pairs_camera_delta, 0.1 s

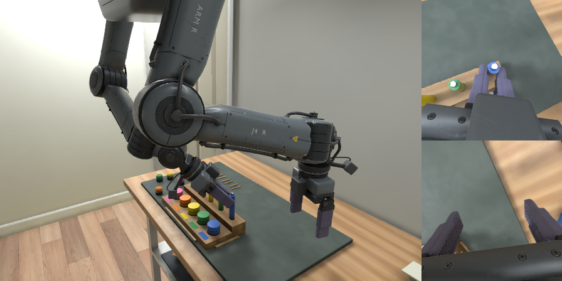R 236 190 679, 3 94 33, 29 31 -91, 94. L 49 167 787, 71 65 25, 3 33 -94, 15. Base. Camera 527, -1 -95 -32

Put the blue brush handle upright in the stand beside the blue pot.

R: position x=+0 y=+0 z=+0 | L: position x=+0 y=+5 z=+2 rotation rx=-0.4 ry=-0.1 rz=+0.3 grip=-15 | base forward=+0 left=+0 turn_left=+0.0
